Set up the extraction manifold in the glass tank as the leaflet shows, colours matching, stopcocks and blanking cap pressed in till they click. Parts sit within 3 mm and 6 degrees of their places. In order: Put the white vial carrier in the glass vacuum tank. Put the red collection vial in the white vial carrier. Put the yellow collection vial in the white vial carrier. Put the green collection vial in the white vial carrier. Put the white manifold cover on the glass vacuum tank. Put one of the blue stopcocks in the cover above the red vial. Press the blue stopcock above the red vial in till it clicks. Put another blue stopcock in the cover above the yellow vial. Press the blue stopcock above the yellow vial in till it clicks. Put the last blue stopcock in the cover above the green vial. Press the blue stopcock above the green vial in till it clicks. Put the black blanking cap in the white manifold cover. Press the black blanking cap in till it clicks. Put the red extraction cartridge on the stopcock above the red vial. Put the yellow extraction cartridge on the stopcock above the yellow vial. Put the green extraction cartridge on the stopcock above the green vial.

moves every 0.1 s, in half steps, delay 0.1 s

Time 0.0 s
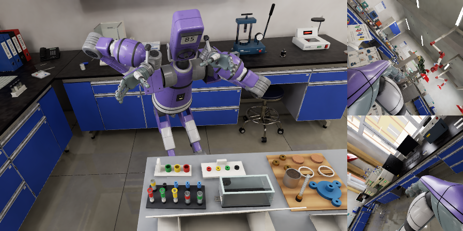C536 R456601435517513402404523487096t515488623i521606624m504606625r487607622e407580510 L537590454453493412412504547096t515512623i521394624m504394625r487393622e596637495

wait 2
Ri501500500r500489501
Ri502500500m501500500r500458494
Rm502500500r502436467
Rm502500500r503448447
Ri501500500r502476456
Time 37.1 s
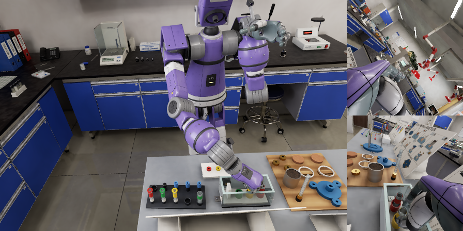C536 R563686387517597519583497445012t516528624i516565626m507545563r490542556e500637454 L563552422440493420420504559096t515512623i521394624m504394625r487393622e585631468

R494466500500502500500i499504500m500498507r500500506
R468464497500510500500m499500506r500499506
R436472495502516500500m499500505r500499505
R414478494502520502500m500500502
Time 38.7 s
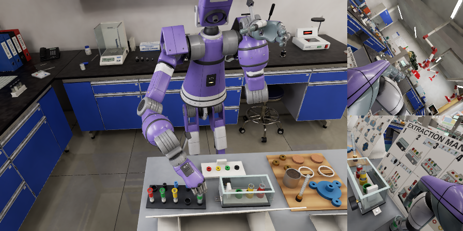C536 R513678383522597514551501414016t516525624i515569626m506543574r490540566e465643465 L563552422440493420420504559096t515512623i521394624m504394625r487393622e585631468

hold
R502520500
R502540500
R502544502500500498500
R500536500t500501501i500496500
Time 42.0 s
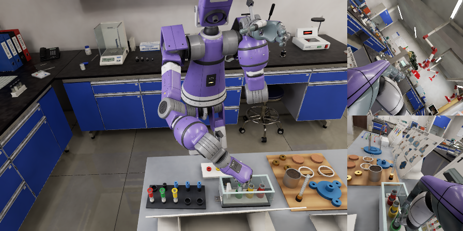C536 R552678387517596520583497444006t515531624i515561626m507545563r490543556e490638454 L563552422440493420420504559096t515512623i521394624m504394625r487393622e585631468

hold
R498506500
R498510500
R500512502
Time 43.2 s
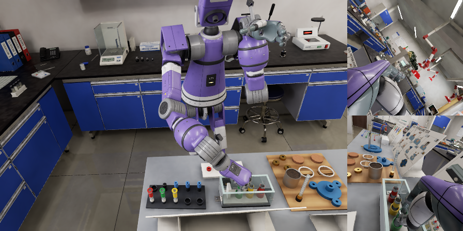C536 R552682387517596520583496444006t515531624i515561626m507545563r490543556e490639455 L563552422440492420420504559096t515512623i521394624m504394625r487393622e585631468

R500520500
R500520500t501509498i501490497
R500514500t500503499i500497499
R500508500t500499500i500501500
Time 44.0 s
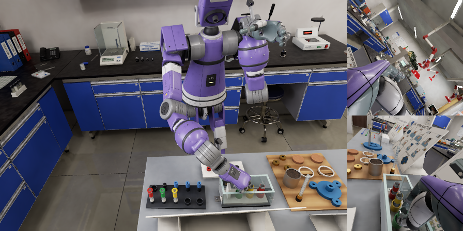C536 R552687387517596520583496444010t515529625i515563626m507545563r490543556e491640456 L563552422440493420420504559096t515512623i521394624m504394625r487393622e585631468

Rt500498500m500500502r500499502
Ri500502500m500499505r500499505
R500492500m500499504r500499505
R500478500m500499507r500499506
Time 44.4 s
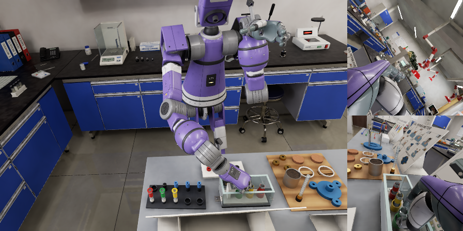C536 R552686387517596520583496444014t514527624i515567626m507544566r490542559e491640456 L563552422440493420420504559096t515512623i521394624m504394625r487393622e585631468

R500466504m500500505r500499505
R500458514r500499504
R498464520m500500502
R499476524m500500502r500500501
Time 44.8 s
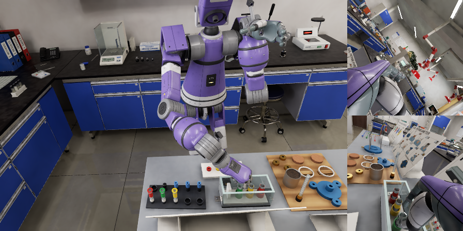C536 R552679389517597519583496444013t514527624i515567626m507543571r490540565e489640456 L563552422440492420420504559096t515512623i521394624m504394625r487393622e585631468

R498488518r500500501
Rm499500502
hold
R502500500
hold
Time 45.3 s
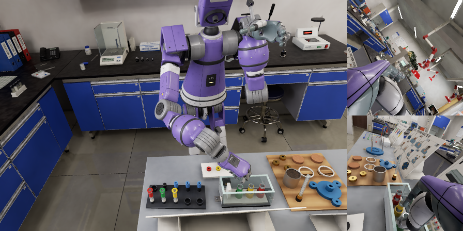C536 R552677392517597520583496444013t514527624i515567626m506543574r490540566e486641457 L563552422440493420420504559096t515512623i521394624m504394625r487393622e585631468

Rt501499500i500502500m500501501
Rt500490502i500513502m500502513
Rt500476501i502525501m499517537
Rt500467499i506532499m498540548
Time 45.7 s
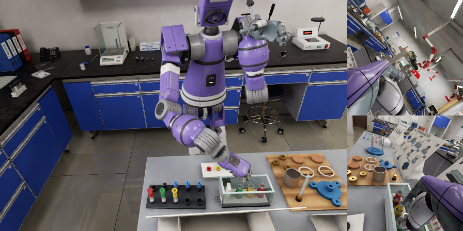C536 R552677392517596520583496444022t515522626i515575627m506543581r490540566e486641457 L563552422440493420420504559096t515512623i521394624m504394625r487393622e585631468

Rt501472497i506524497m498554536
Rt501482497i506515497m502547515
Rm502525501
Rm502512500
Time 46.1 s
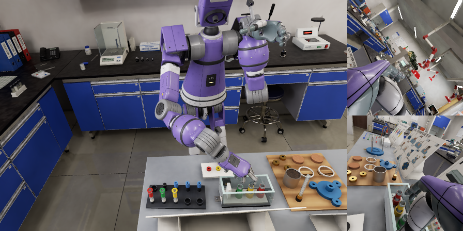C536 R552677392517596520583496444096t515490623i522603625m505599625r490540566e486641457 L563552422440493420420504559096t515512623i521394624m504394625r487393622e585631468

hold
hold
R500498500t500502501i500499500m500499500
R500480500t500511501i500494501m500493500
R500462500t500516501i500489501m500488500
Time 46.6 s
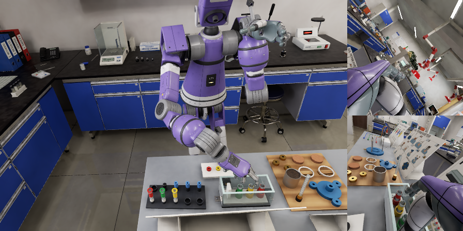C536 R552676392517596520583496444096t515488623i523605624m506606625r490540566e486641457 L563552422440493420420504559096t515512623i521394624m504394625r487393622e585631468

R500454500t500513501i501486501m500488500
R498458500i501488500m500488500
R498474500i500489500m500488500
R500492500t500501498i500489500m500488500
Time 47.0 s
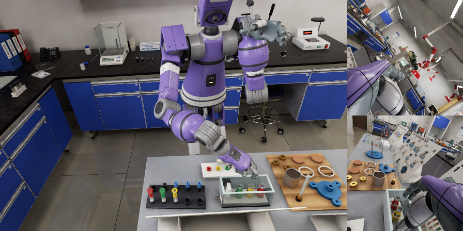C536 R552668392517597520583496444072t515504627i524590626m506592625r490540566e485639455 L563552422440492420420504559096t515512623i521394624m504394625r487393622e585631468

Rt500507499i500488500m500488500
Rt500510500i500489500m500488500
Rt500510500i500488500m500488500
Rt500511500i500494500m500495500
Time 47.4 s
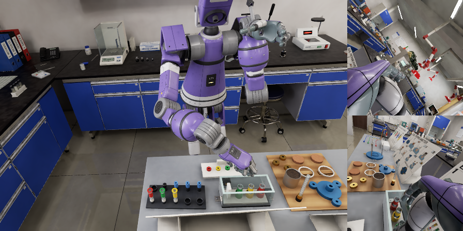C536 R552667392517596520583496444052t515509625i524576626m506577625r490540566e485639455 L563552422440493420420504559096t515512623i521394624m504394625r487393622e585631468

R500500502500498500500t500510500i500494500m500495500
R506504508500492502500t500511500m500497500
R518510520498480506500t500502499i500496499m500496499e504490494
R531516533494466508500t500501500i500499500m500498500e510486490
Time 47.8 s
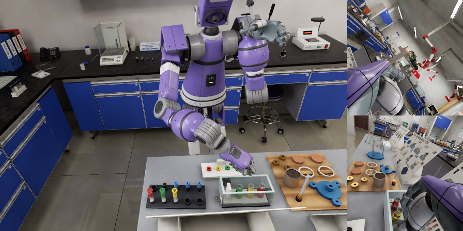C536 R553667393516597520584497446032t515522625i524568626m506569626r490540566e485638455 L563552422440493420420504559096t515512623i521394624m504394625r487393622e585631468

R537522547492450512500t500501500e518486490
R541530563490436514500t500509498i499497499m500497499r500500499e526482487
R540534571490426514500t500502500i500501500m501500500r500500501e528480485
R532534575492418512500t499501500i500501500m500501500r500500501e532474483
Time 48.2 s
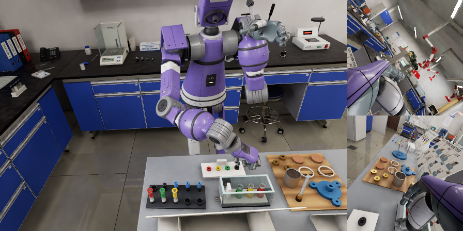C536 R560672403501598518598503480027t515525624i524566625m506567625r490540566e489635453 L563552422440493420420504559096t515512623i521394624m504394625r487393622e585631468

R522540576492410512500r500500501e534474483
R512538572494408510500e536470483
R500538568498408508500e536468485
R489534560502408504500e536466487
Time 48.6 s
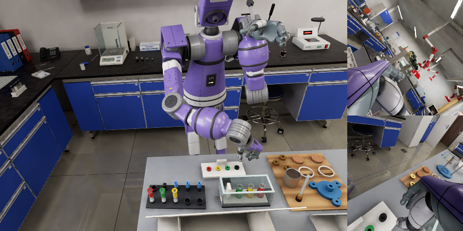C536 R564680419484598506589512543027t515526624i524567625m506568625r490540567e496630449 L563552422440493420420504559096t515512623i521394624m504394625r487393622e585631468

R479528548506414502500e536468489
R471524537510424502500e532470491
R469518527512432502500e530470491
R466514517514442500500e526474493
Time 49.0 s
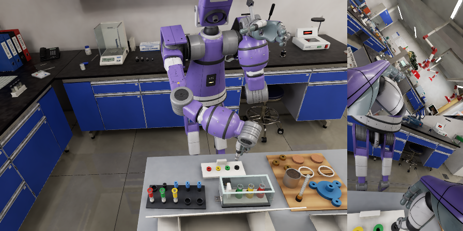C536 R560687430481598497544512589027t515526624i524567625m506568625r490540567e503623447 L563552422440492420420504559096t515512623i521394624m504394625r487393622e585631468

R468508513514450500500e522476496
R472504507510462500500e516480496
R482502502508474500500e512486498
R488500500506484500500e508492498
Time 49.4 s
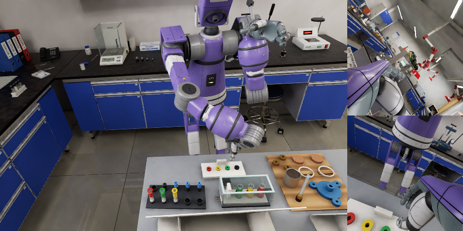C536 R553689433482598498508503600027t515526624i524567625m506568625r490540567e507617446 L563552422440492420420504559096t515512623i521394624m504394625r487393622e585631468

Re504496500
R498500502502498500500
hold
hold
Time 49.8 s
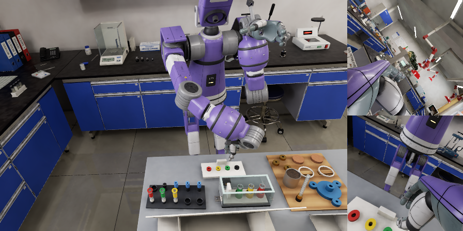C536 R552689433483598500500500600027t515526624i524567625m506568625r490540567e508616445 L563552422440492420420504559096t515512623i521394624m504394625r487393622e585631468

R500502498
R492510498
R482520500
R476528501
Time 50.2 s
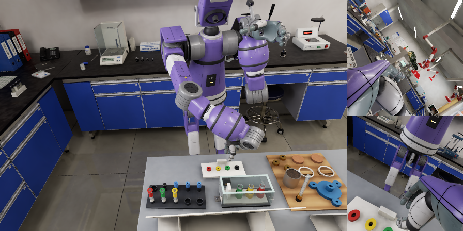C536 R551690433483598500500500600027t515526624i524567625m506568625r490540567e508617446 L563552422440492420420504559096t515512623i521394624m504394625r487393622e585631468

R474530499
R478526500
R482520500498500500500t500503500i500497500m500497500
R488512500t500505500i500495500m500495500
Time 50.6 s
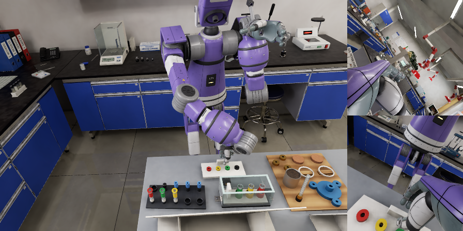C536 R546696433483598500500500600027t515526624i524567625m506568625r490540567e505620446 L563552422440493420420504559096t515512623i521394624m504394625r487393622e585631468

R494508500t500505500
Rt500505500i500495500m500495500
Rt500499500i500495500m500495500
Ri500495500m500495500
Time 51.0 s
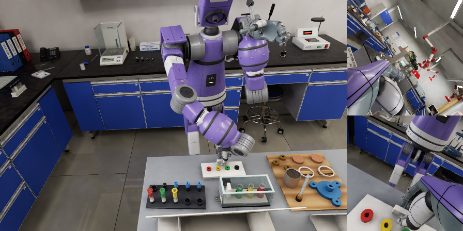C536 R544698433483598499500501600017t515530624i524562625m506562625r490540567e503621446 L563552422440493420420504559096t515512623i521394624m504394625r487393622e585631468

Rt500498500i500495500m500495500
Ri500495500m500495500
Ri500495500m500495500
Ri500494500m500495500
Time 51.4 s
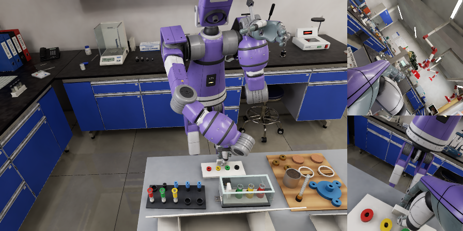C536 R544698433483598500500501600012t515529624i524556626m506556625r490540567e503621446 L563552422440493420420504559096t515512623i521394624m504394625r487393622e585631468

Rt501504499i500498499m500499499r500500499
R500496498t501511498i499497498m500497498r500500498
R500478498t502518495i498495497m500495496r500500497
R500456500500502500500t502520494i498492496m500493496r500500497
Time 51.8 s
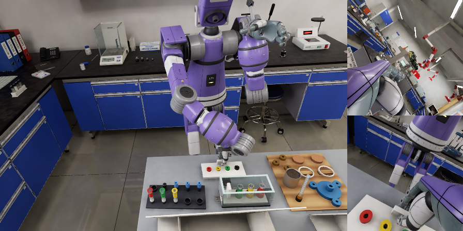C536 R544698433483598500500501600009t515529624i524553625m506554625r490540566e503621446 L563552422440493420420504559096t515512623i521394624m504394625r487393622e585631468

R500428500t502520494i498490497m499491496r500500497e476456485
R500410500500506500500i498491497r500500497e472446485
R502414498500518500500r500500497e468454489
R504434498502530500500r500500497e468468493
